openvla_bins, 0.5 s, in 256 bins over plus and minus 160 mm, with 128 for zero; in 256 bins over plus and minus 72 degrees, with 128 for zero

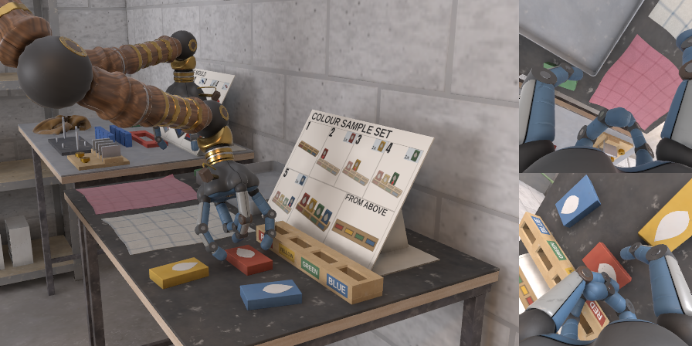R -33 151 1182, 26 95 -19, -44 29 85, 0, tips 0 19 149, 50 0 179, 0 -22 114, -50 0 179. L -218 -93 1714, 0 97 26, 29 25 -92, 94, tips 0 139 161, 67 0 179, 0 26 113, -67 0 179. Base. Camera 487, -1 -97 -26

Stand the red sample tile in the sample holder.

129 138 132 128 128 128 0 128 128 128 128 128 128 128 128 128 128 128 128 128 128 128 128 128 128 123 128 128 128 128 128 128 128 128 128 128 128 128 128 128 128
